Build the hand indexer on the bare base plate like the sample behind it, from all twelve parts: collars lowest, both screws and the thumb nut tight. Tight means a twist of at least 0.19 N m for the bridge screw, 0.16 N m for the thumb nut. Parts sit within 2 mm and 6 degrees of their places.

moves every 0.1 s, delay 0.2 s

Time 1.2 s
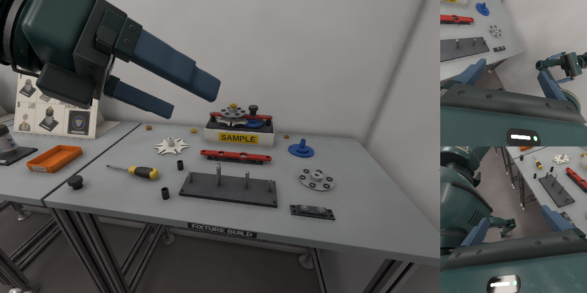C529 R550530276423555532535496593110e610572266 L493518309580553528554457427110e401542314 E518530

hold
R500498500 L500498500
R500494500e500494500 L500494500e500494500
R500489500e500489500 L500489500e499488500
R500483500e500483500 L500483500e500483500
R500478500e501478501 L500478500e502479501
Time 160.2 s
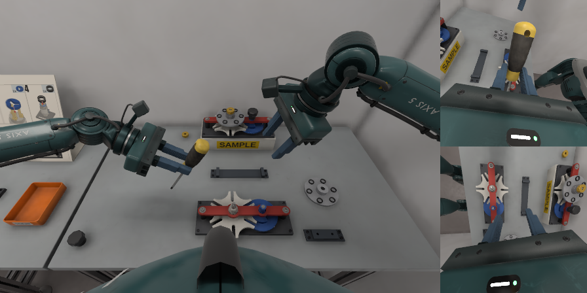C545 R529579333468593517472474592050e612553293 L487591325588546490491495401027e382549283 E500546

R470477494511465503500
R470478494511465503500
R472481494511465503500
R474485495510466503500
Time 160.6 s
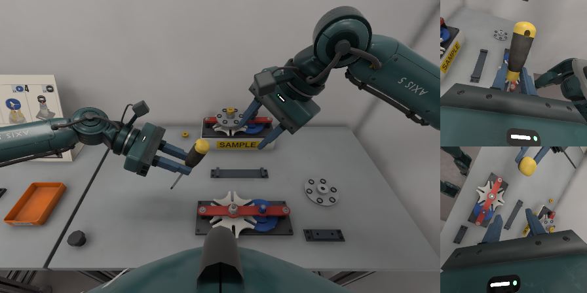C545 R517569331457590512433460562050e605550299 L487591325588546490491495401027e382549283 E500546

R473493496509472502500
R470502496507480501500
R475512497504489501500
R482516499
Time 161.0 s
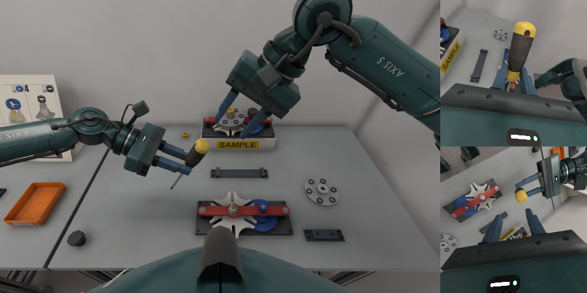C545 R505563328451587503415451519050e596549305 L487591325588546490491495401027e382549283 E500546

R491513499
R496507499
hold
R500501500
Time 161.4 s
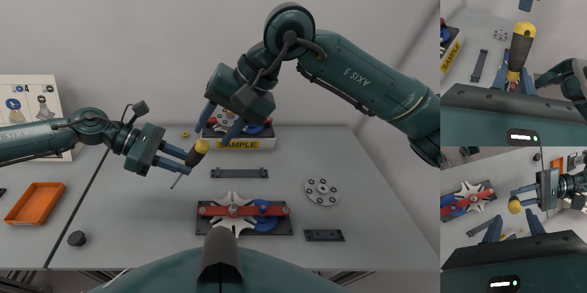C545 R497568328450587501414450509050e591552307 L487591325588546490491495401027e382549283 E500546

hold
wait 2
R494508498
R488516496499500500500
R484524497
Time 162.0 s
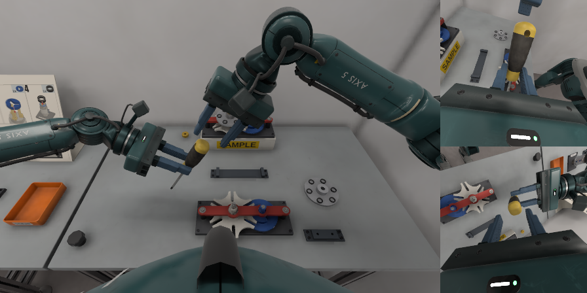C545 R497569328450587501414450509050e591552307 L487591325588546490491495401027e382549283 E500546

R484526499
R488521499
R493513500
R497506500
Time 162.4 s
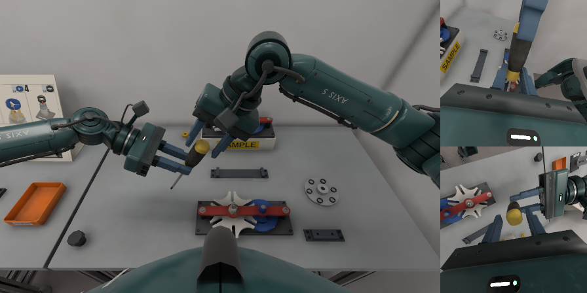C545 R491578327450587500414451510050e587557308 L487591325588546490491495401027e382549283 E500546

hold
hold
R500500500500500500460
R500500500500500500460
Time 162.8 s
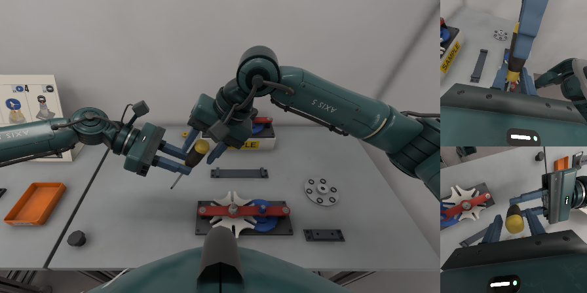C545 R489581327450587500414450510050e586558308 L487591325588546490491495401027e382549283 E500546

R500500500500500500460
R500500500500500500461
hold
hold
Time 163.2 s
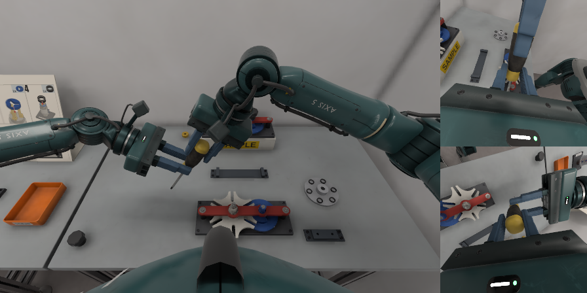C545 R489581327450587500414450510031e586558308 L487591325588546489491495401027e382549283 E500546

hold
hold
R501500500 L499499500500500499519
hold
hold
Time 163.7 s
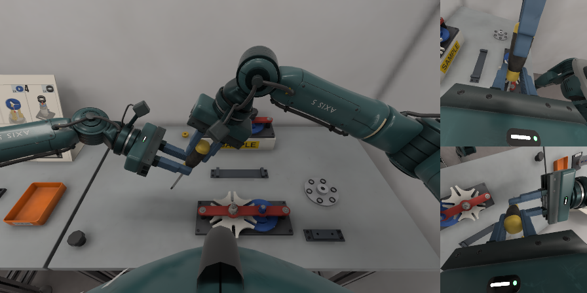C545 R489581327450587500414450509029e586558308 L487591325588546489491495401028e382549284 E500546

hold
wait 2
L496498501
L488494501
R500500498500500496500 L478489502
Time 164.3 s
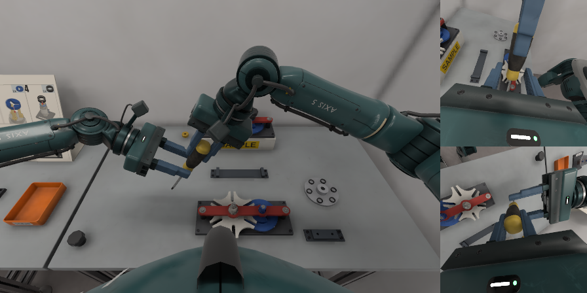C545 R489581327450587500414451510029e586558308 L487591325588546489491495401046e382549283 E500546

R501500494500500487500 L470484503
R503499489500499477500 L469483503
R504498485500499469500 L474486502
R504499486500500470500 L484492502500500500500
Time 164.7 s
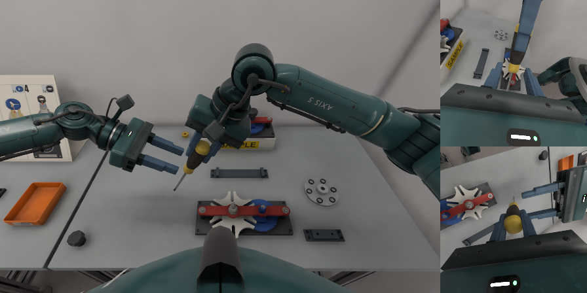C545 R489581326457590500410457510029e583556309 L479587326588546490491495401046e378547279 E500546

R503503490500500478500e468477507 L493497501
R502505494500500488500e483483503
R502504497500500495500e495488501
R501501499500500498500e498491501
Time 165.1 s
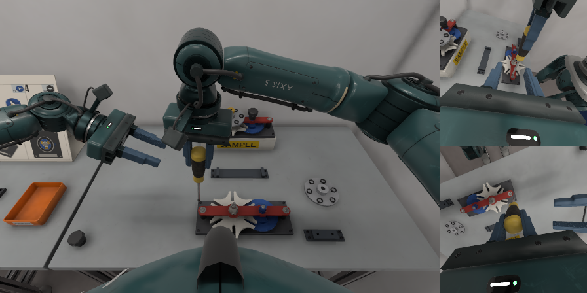C545 R491581320495600500401495509029e568544315 L471583327588546490491495401046e376546275 E500546

R500500500 Le500499500
hold
hold
hold
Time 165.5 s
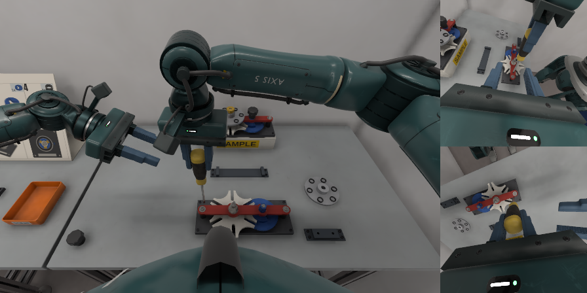C545 R491582319500600500400500509029e566539315 L471582326588546490491495401046e376546274 E500546

hold
R498505497 Le499503499
R496510494
R496512495
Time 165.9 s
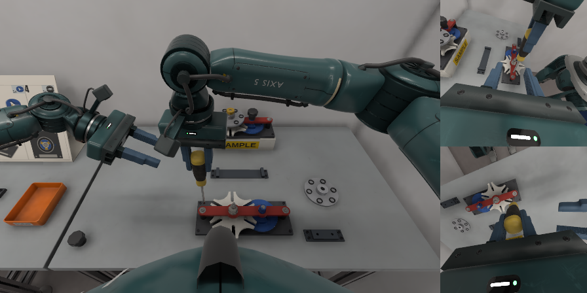C545 R491583319500600500400500509029e566539315 L471583327588546490491495401046e376546274 E500546

R498509498
R500506499
R500502500
hold
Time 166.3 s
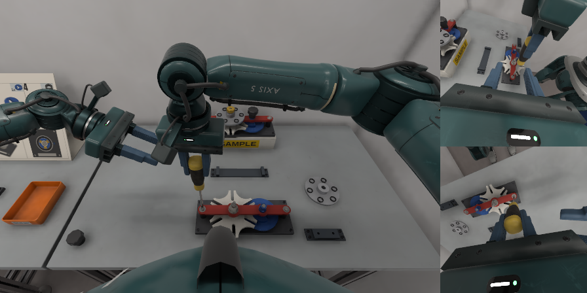C545 R490586318500600500400500509029e565541315 L471581327588546490491495401046e376545274 E500546

hold
R500500500500501500500
R500502500500510500500
R500503500500520500500
R499504500500525500500
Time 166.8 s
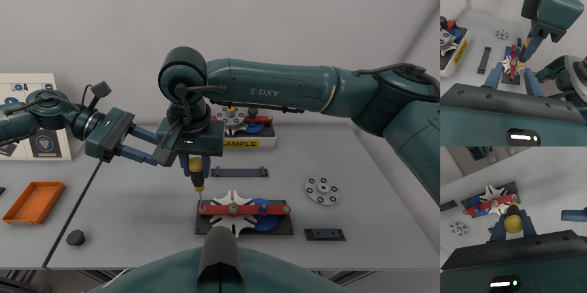C545 R490586318500600500401500511029e565541315 L471582327588546490491495401046e376545274 E500546

R499505500500527499500
R499505500500527499500
R499504501500526500500
R500504501499526500500
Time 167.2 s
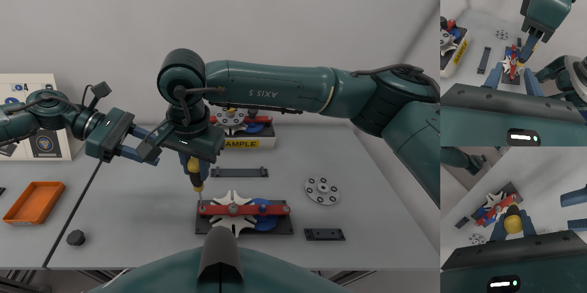C545 R489587318500600500411500546029e564541315 L471582327588546490491495401046e376545275 E500546

R500504501499527500500
R500504501500527500500
R500504501500526500500
R500503501500526500500
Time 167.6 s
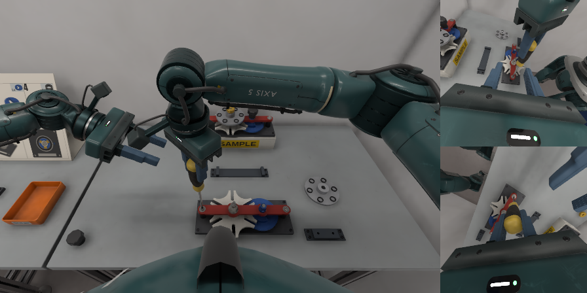C545 R489587318500600500434500575029e564541315 L471582327588546490491495401046e376545275 E500546

R500503501500527500500
R500504502500527499500
R500504502500527499500
R500503502500527500500
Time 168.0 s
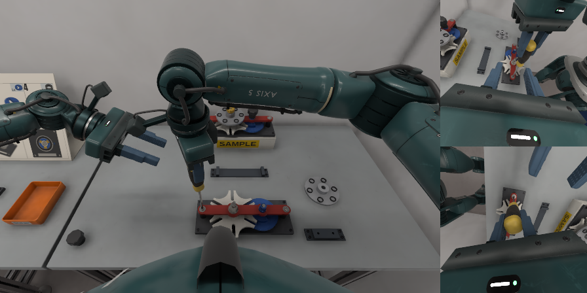C545 R489587319500600500466500594029e564542315 L471582327588546490491495401046e376545275 E500546

R500500500500497500500
R500500500
hold
hold
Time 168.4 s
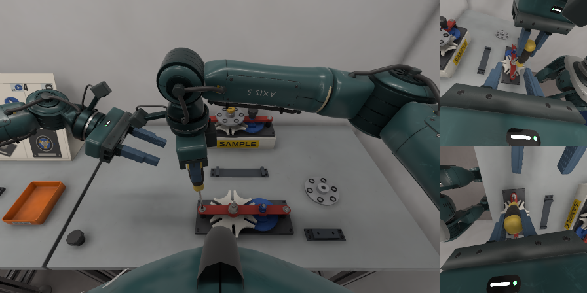C545 R489587319500600500478500598029e564542315 L471582327588546490491495401046e376545274 E500546

hold
R500487501
R503474501
R516467500e514477499
R532470499e531474496 Le500501500
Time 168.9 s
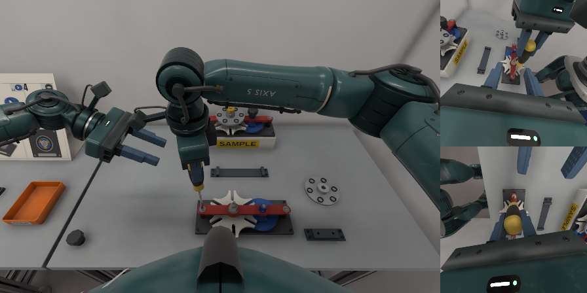C545 R489585319500600500477500597029e564541315 L471582327588546490491495401046e376545274 E500546

R546481500500501500500e546482492
R553495500
R556501500
R557504499499501500500
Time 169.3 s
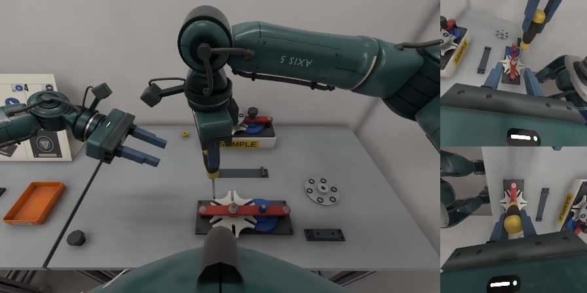C545 R500574319500600500477500597029e575532314 L471582327588546490491495401046e376546274 E500546

R557503499
R556503499
R556504499
R552506499500501499500
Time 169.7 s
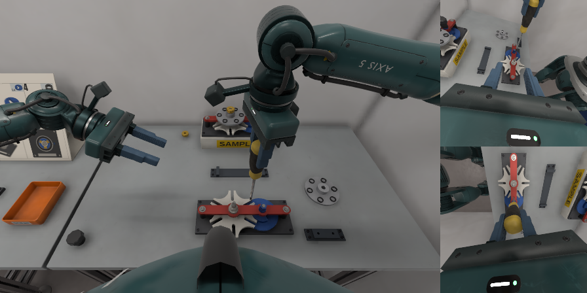C545 R524575319499600500478500598029e597535305 L471582327588546490491495401046e376545274 E500546

R537511500
R520516500
R508514500
R503507500
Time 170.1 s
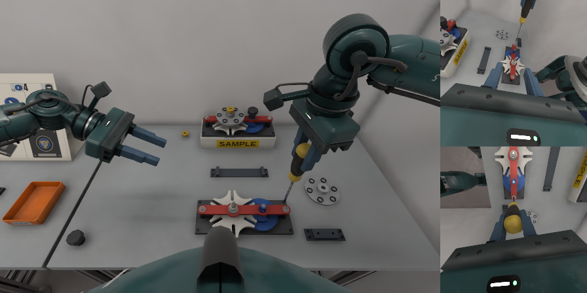C545 R544578318500600500479500598029e614538293 L471582327588546490491495401046e376545274 E500546

R501502500
hold
hold
hold
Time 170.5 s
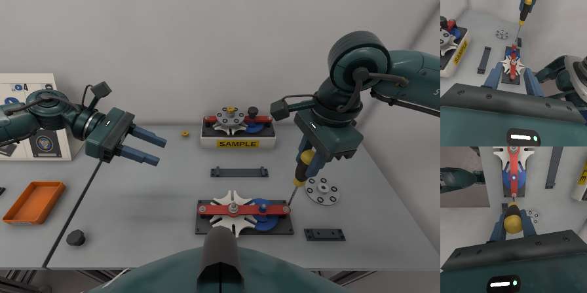C545 R547582318500600500479500598029e616539291 L471582327588546490491495401046e376545274 E500546

R500500500
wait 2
R500506500
R500512501
R500514500
R500510500
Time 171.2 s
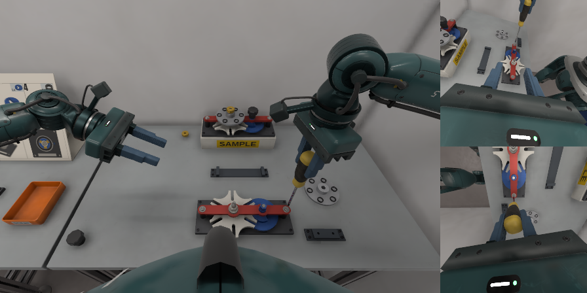C545 R547583318500600500479500598029e616540291 L471582327588546490491495401046e376545274 E500546

R500505500
R500501500
hold
hold
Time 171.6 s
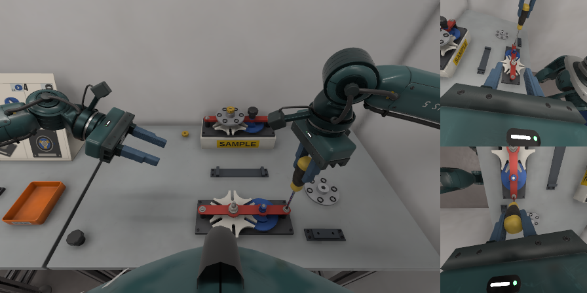C545 R547587319500600500479500598029e616542291 L471582327588546490491495401046e376545274 E500546

R500501500500505500500
R500502500500515500500
R500503501500522500500
R500503501500525500500
R500503501500526500500
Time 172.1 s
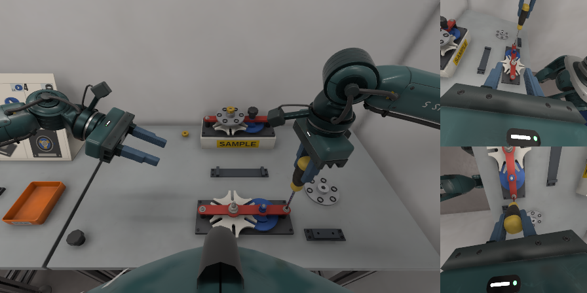C545 R547587319500600500492500600029e616542291 L471582327588546490491495401046e376545274 E500546

R500503501500526500500
R500503501500525500500
R500503501500525500500
R500503501500526500500
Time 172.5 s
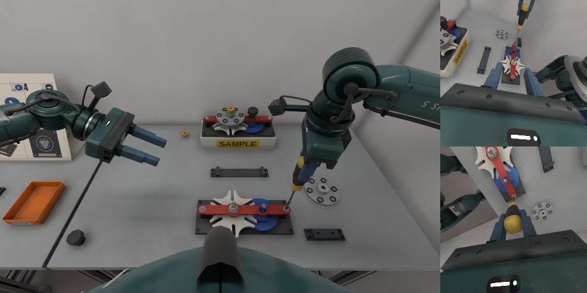C545 R547587319500600500528500596029e616542291 L471582327588546490491495401046e376545274 E500546

R500503501500525500500
R500503501500525500500
R501503501500526500500
R501503501500526500500
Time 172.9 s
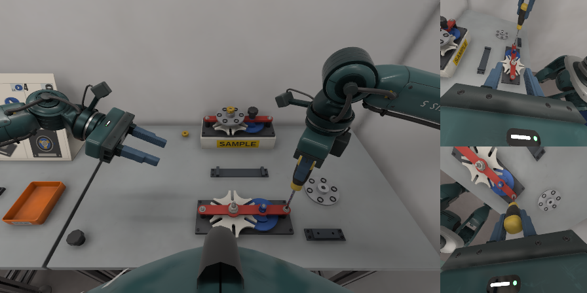C545 R547587319500600500560500580029e616542291 L471582327588546490491495401046e376545274 E500546

R501503500500525500500
R500503500500525500500
R501503501500526500500
R501503501500526500500
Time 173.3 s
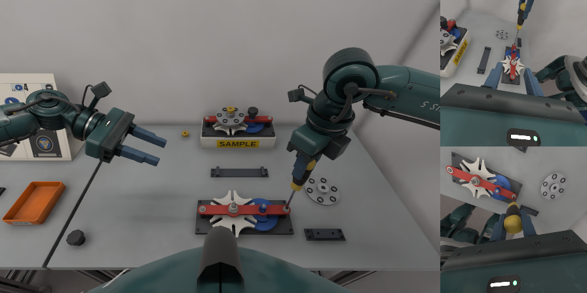C545 R547587320500600500584500554029e616543291 L471582327588546490491495401046e376545274 E500546

R501503501500526500500
R500503501500522500500
R500500500500499500500
hold
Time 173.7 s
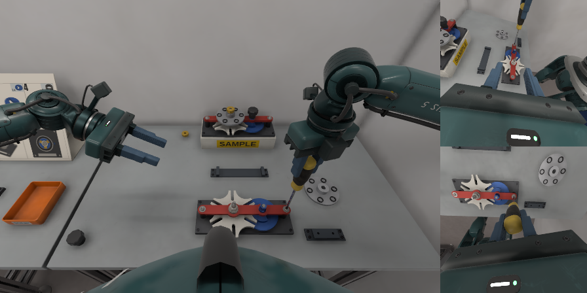C545 R547587320500600500598500522029e616543290 L471582327588546490491495401046e376545275 E500546

hold
hold
hold
R497488501
R494477502500498500500
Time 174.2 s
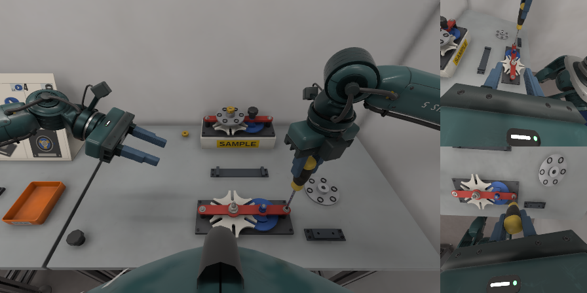C545 R547587320500600500596500527029e616543290 L471582327588546490491495401046e376545274 E500546

R489477502501488502500
R485487502503477504500
R480495503504468506500
R476498504505464506500
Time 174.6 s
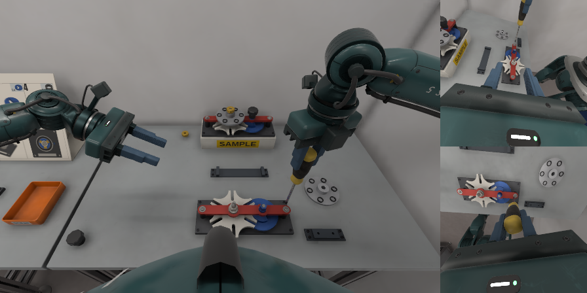C545 R545580320499600501595501533029e614541292 L471582327588546490491495401046e376545274 E500546

R474499504505463506500
R473499503505463507500
R473499503505463507500
R473499503505464506500e487502510
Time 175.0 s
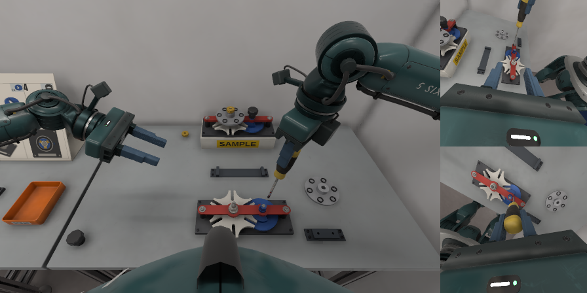C545 R536579322490599504568503574029e611542296 L471582327588546490491495401046e376545274 E500546

R472499503505464506500e487502510
R473499503505463506500
R473499503507463507500
R474500503510464506500
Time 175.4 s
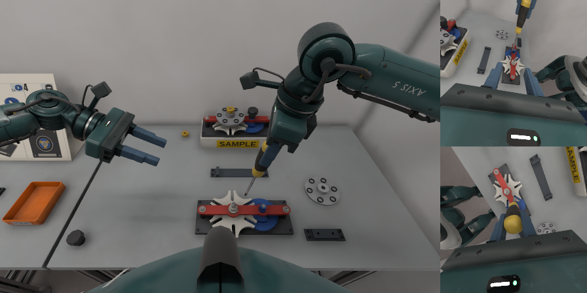C545 R524579323480598503521501598029e606544300 L471582327588546490491495401046e376545274 E500546

R473501503513465506500
R473502504514466506500
R473502504514466507500
R473502503514465507500
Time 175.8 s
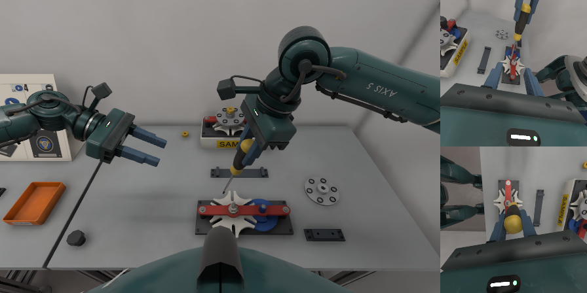C545 R513579324471596503470488595029e600547303 L471582327588546490491495401046e376546274 E500546

R473501503515465506500
R473501503515465506500
R474501502514466506500
R474501502514467506500
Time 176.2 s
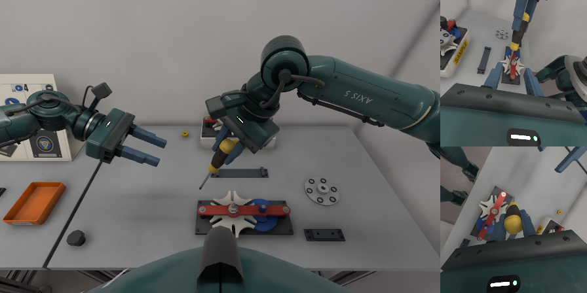C545 R502580326460592505431467564029e594550306 L471582327588546490491495401046e376546274 E500546

R478501502512473505500
R484501501508479504500 L502501500
R492500501504488503500 L511505499
L521511497
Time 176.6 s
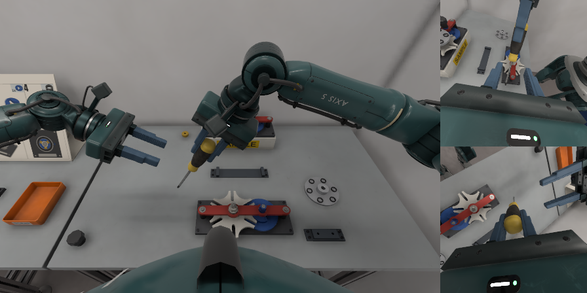C545 R491580327452588502414453520029e588553308 L471582327588546490491495401046e376546274 E500546

L530516497
L533518497
L527514497
L517508498500500500460
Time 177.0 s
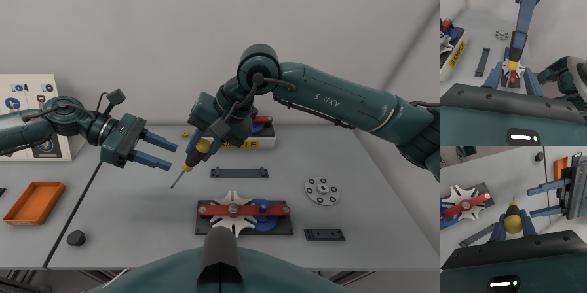C545 R489580327450586500414450509029e587554308 L479586326588546490491495401046e379548278 E500546

L507503499500500500460
L502501500500500500460
R500500500 L500501500500500500462
R500500500501500500500
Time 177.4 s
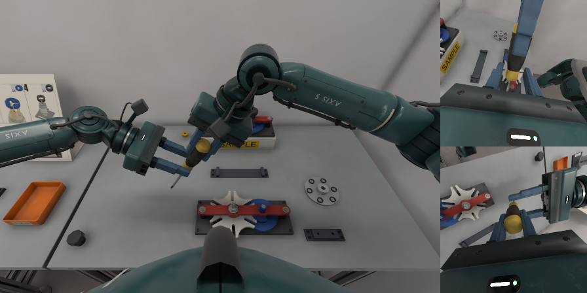C545 R489580327450586500414450510029e587553308 L487590325588546489491495401037e382550283 E500546

hold
hold
L500500499500500500500
hold
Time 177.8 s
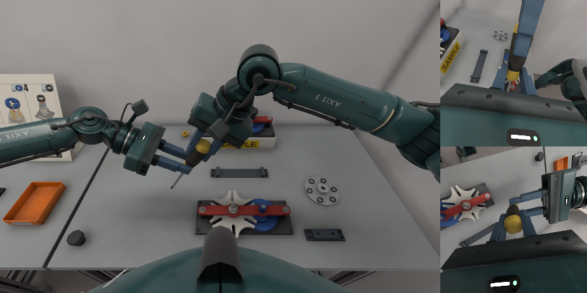C545 R489581327450587500414450509029e587554308 L487590325588546490491495401027e382550283 E500546

hold
R500500501500501500521 L500500500
hold
hold
hold
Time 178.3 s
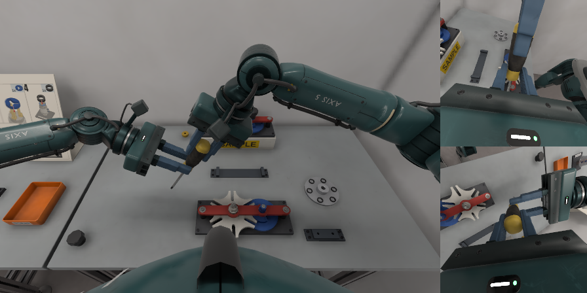C545 R489581327450587500414450510033e587553308 L487590325588546490491495401027e382550283 E500546

hold
hold
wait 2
R504494500
R509484500
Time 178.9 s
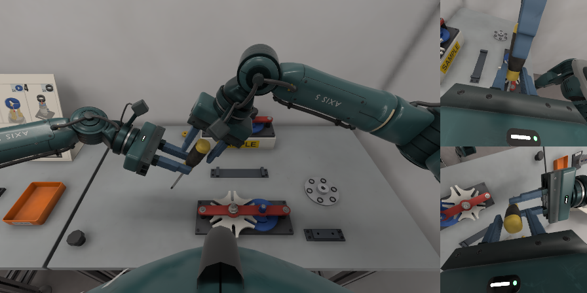C545 R489581327450587500414450510050e587553308 L487590325588546490491495401027e382550283 E500546

R517475500500501500506
R524471501499504499500
R529480503496512499500 L494506499501500504500
R530499504492523498500 L484516499502501510500
